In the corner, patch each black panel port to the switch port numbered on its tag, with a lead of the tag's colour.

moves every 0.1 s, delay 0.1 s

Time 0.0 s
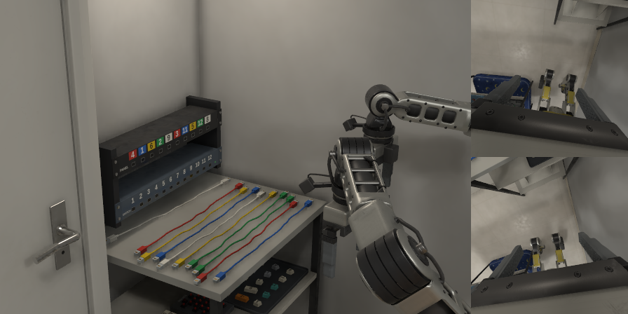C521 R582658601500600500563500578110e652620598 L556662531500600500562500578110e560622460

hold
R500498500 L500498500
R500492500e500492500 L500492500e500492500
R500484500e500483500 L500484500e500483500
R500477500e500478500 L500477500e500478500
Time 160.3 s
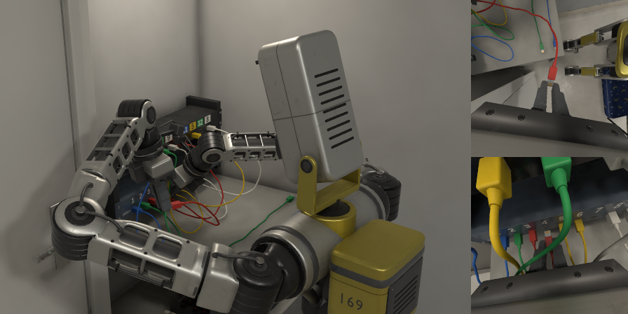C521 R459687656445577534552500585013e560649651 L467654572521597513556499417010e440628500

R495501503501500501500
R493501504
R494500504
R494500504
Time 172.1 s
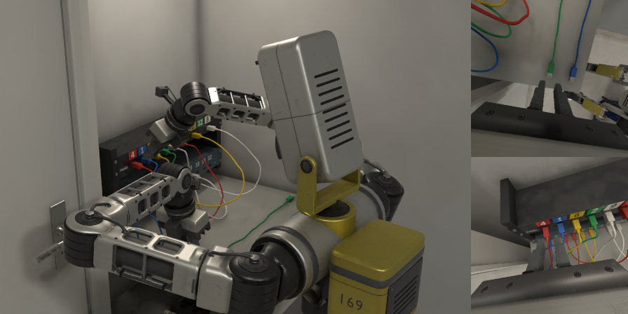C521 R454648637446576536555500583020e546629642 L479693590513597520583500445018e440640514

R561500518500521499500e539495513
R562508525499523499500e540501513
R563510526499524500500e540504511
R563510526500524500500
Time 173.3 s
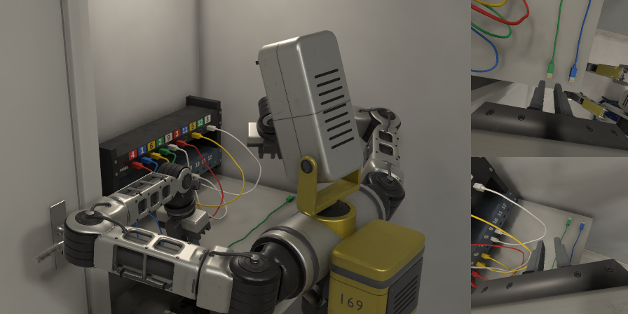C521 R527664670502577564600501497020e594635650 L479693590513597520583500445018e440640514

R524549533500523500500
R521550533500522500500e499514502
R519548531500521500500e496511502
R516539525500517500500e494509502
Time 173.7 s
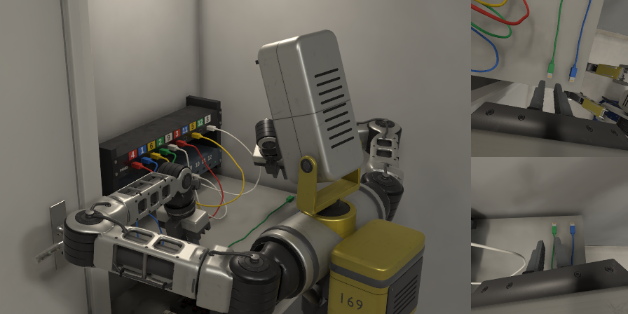C521 R537685684524577559593500463020e596643651 L479693590513597520583500445018e440640514

R512528519501513500500
R506514510501507500500
R501505503
hold
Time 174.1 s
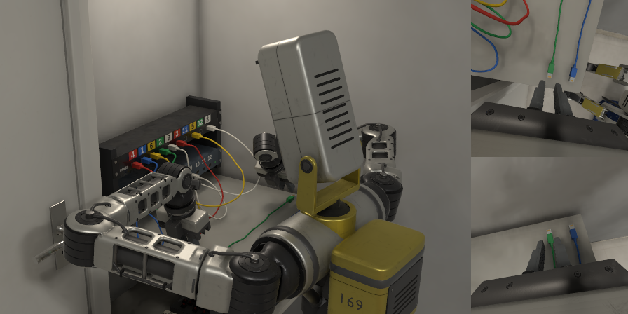C521 R541695691533577555586500449020e594646652 L479693590513597520583500445018e440640514

hold
R503512505 L501510501500499500500
R506524510499501500500 L502520502500498500500
R507526510499501500500 L502525503500498500500
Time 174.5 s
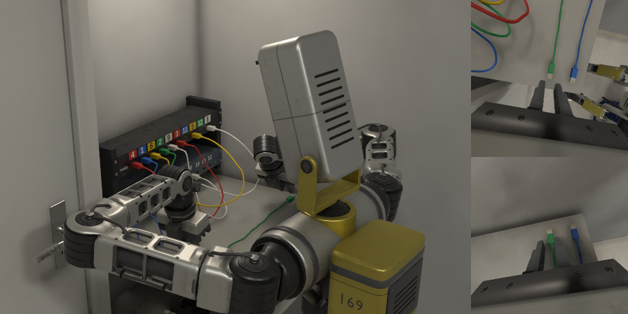C521 R542698692533577555586500449020e594647652 L479696590513597520584500446018e440641514

R504519507 L502524503500498500500
R503510504 L502519502
L501513502
L500506501
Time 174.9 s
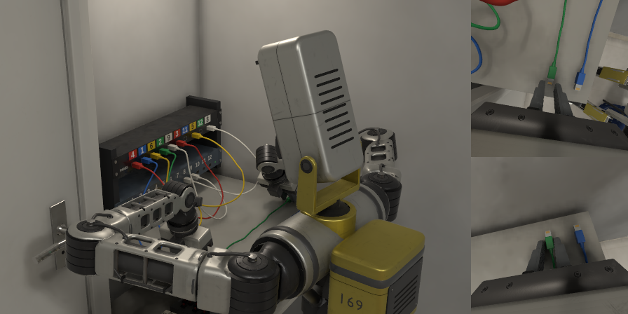C521 R543705695533577555586500448020e595649652 L480705591513597520585500448018e440646516

L500502500
hold
R500500500500500500480 L500500500500500500482
hold
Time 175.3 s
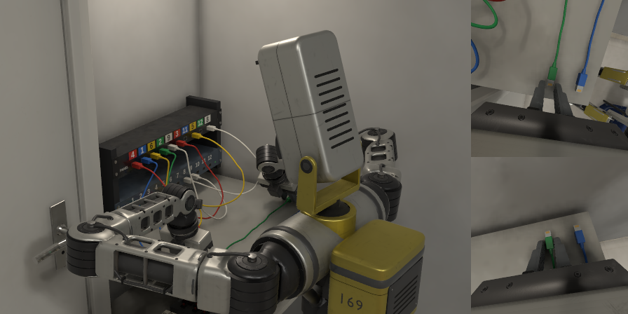C521 R544705695533577555586500448020e595649652 L480706591513597520585500448018e440647516

hold
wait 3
R501486497 L503486499
R503470495500498500500 L505469499e502482501
R502456493500491500500 L506452499500501500500e503473500
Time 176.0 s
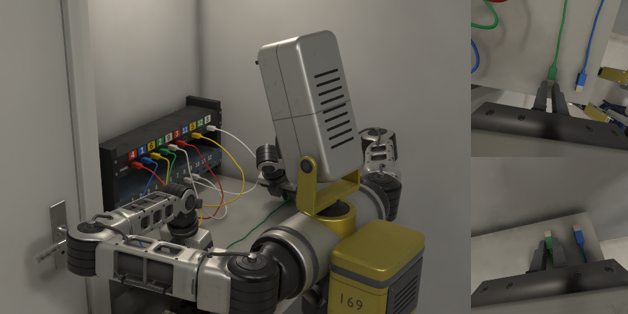C521 R544703695533577555586500448013e595649652 L480704591513597520585500448010e440646516

R500450492500483500500 L506445500500503500500e505472502
R495455494500477500500 L506449506500505500500e507475506
R490465497500473500500 L507459512500506500500
R485475500500472500500 L509471518499507500500
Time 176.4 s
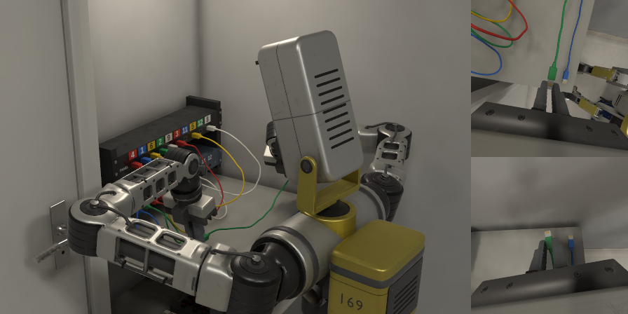C521 R543684692520577561595500469013e604645649 L483683592513597520583500444010e442635517

R483480502500472500500 L511477520500508500500
R482483503500472500500 L511480521500509500500
R482484502500472500500 L511481522500509500500
R482484502500472500500 L511482522500508500500
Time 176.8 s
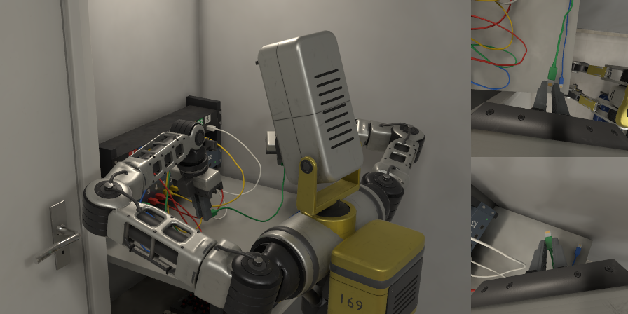C521 R537674692494577563600500510013e610645647 L487672600516597518576500435010e448630526

R482484503500471500500 L511481522501508500500
R482483503500471500500 L511481522501508500500
R482484502500472500500 L511481522500508500500
R482484503501472500500e500495499 L511481522500508500500
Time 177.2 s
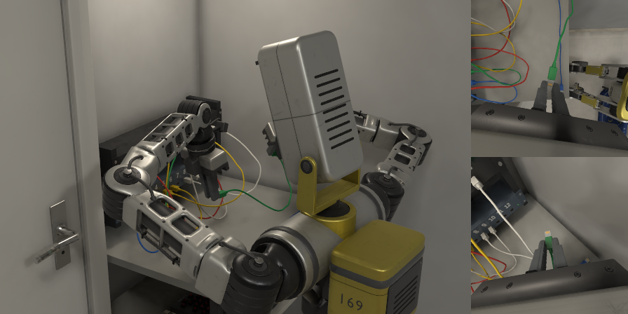C521 R530668693472577557589500545013e613645645 L491665608518597516568500427010e455627536

R480487504501472501500 L511481521501508500500
R473498509500475500500 L509484519501507501500
R467513514500480500500 L507487516500506501500
R466524517500488500500 L504492510500504500500
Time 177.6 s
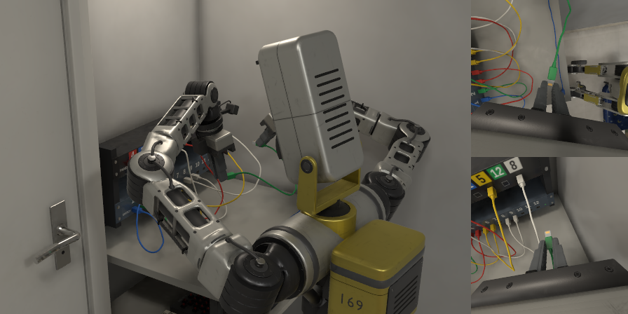C521 R520663695449577539561500579013e610643646 L496656618519597514558500419010e465624545

R470529518
R471531517501499500500 L500499500
R473532517
R474532517e471502507
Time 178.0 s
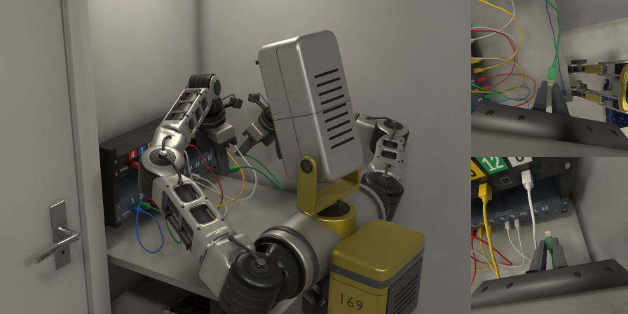C521 R506674702445577533552501586013e599643651 L497654621520597513555500417010e469623548

R474529517
R477520515 L500500500
R482512511
R490504506
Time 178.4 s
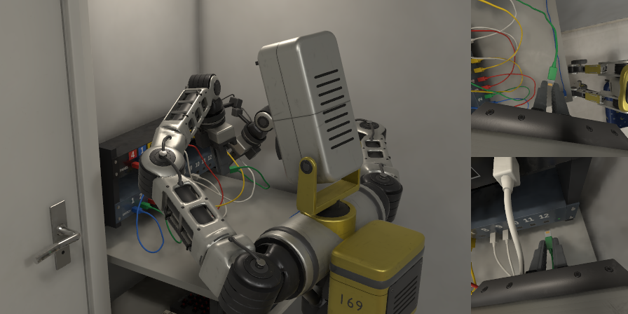C521 R495686709445577533552500586013e586645653 L497654621520597513555500417010e469623548

R496501502
hold
hold
hold
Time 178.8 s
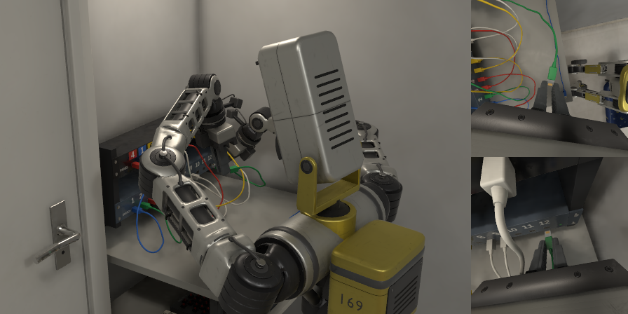C521 R492687711445577533552500585013e583646653 L497654621520597513555500417010e469623548

hold
hold
R499500501
R496500503500500501500
R494501504
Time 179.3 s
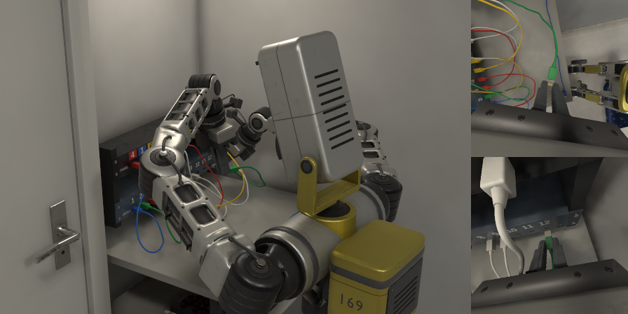C521 R492687711445577533552500585013e583646653 L497654621520597513555500417010e469623548

R493500504
R494499504
R494499504
R494500504
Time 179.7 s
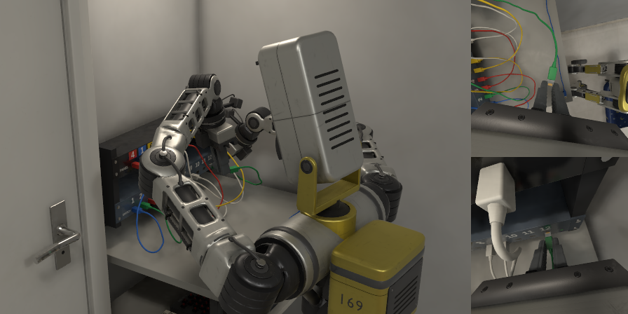C521 R490687712444576533552500585013e580646653 L497654621520597513555500417010e469623548

R494500504
R495500503
R494500504
R493500505501501501500
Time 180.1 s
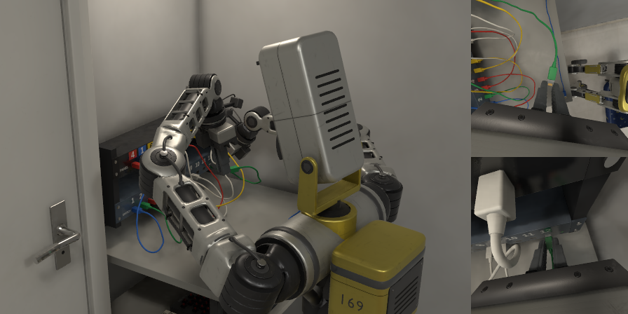C521 R489687713445577533552501586013e578646653 L497654621520597513555500417010e469623548

R492500505
hold
R493500505
R492500505
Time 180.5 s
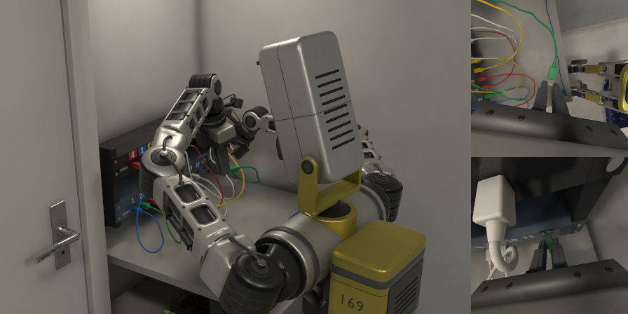C521 R488687714445577533552500585013e576646653 L497654621520597513555500417010e469623548

hold
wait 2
R492500505
hold
R495500503
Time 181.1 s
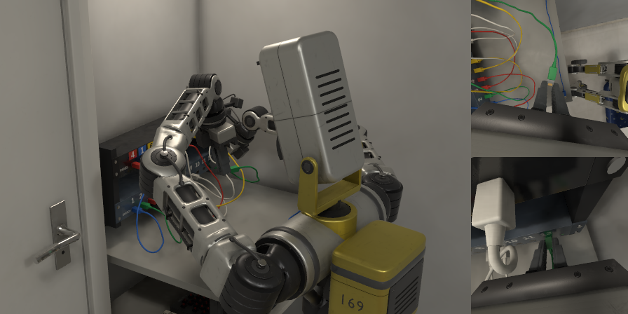C521 R488687714445577533552501585013e575646653 L498654621520597513555500417010e469623548

R499500500501500501510
R500500500501500501507
hold
hold
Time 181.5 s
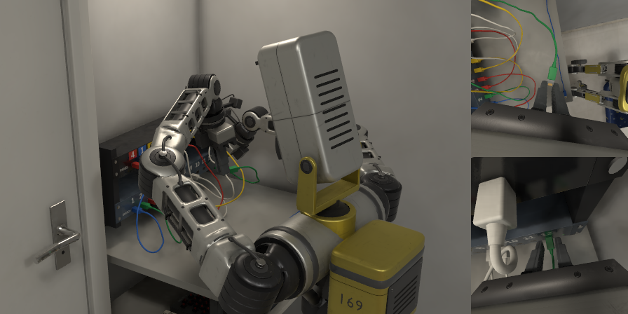C521 R487687714444576533552500585020e577646653 L497654621520597513555500417010e469623548

R501498499
R508489495
R516476490500500499500
R525462484500500499500
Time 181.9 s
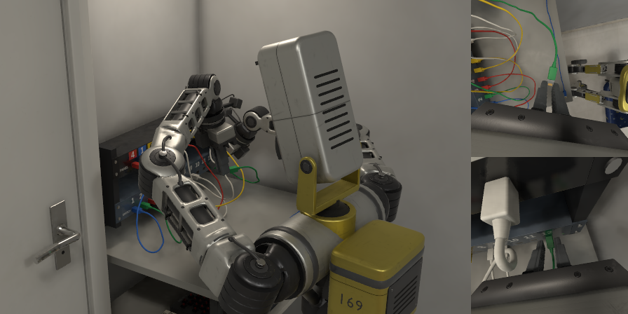C521 R488686713444576534552500585020e579646653 L497654621520597513555500417010e469623548

R531454480499500499505 L500500500500501500500
R535452478 L500505501500505500500
R535453475499499499500e534488492 L499510502500510500500e501503502
R532458466500494499500 L499512502500512500500
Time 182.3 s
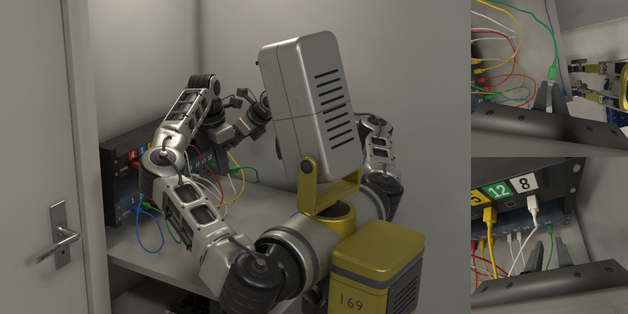C521 R501667705445576534552500585025e592641652 L497654621520597512553500415010e469624548

R526464455500489499500 L499510501500510500500
R515475445499482499500 L499507501500506500500
R506485436499477499500
R500492432499473500500 L500500500
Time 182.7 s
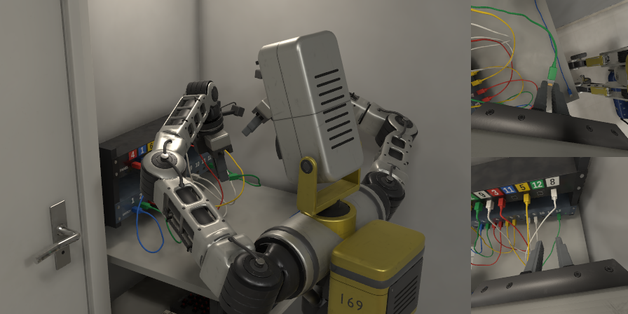C521 R512652687441577525539499592025e605639648 L497659622522597509540500408010e470626549

R498495430499472500500
R497496430499472500500
R496496430500472499500e502497499
R496496430500471499500e496494501
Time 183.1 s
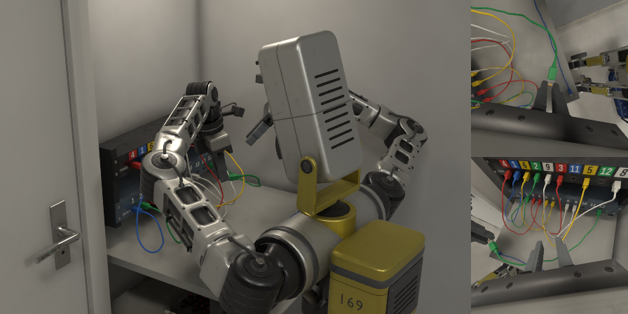C521 R512649662436577504506500600025e610641646 L497659622522597509540500408010e469626549

R494499432499472500500e493494502
R487511444499479500500
R479523459499487500500
R479526475499493500500
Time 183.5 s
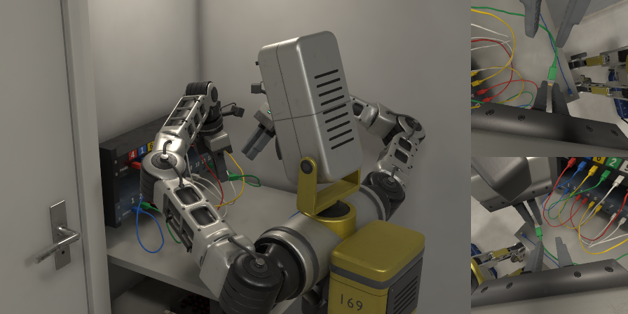C521 R510648634439577480468499595025e607639647 L497659622522597510540500408010e469626549

R484520488
R491511495
R496505498500500500475
hold
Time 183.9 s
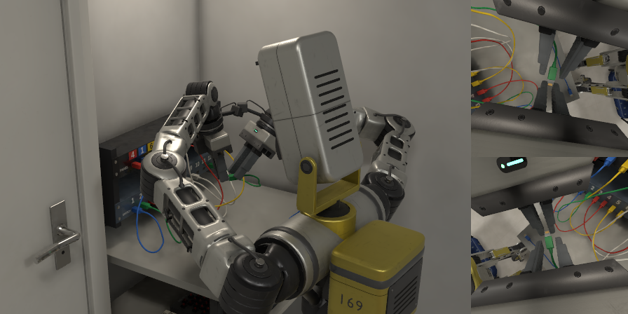C521 R503658625441577475460500592025e602639649 L497659622522597510540500408010e470626549

hold
hold
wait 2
L500500500500500500510
R500500500 L500500500500500500508
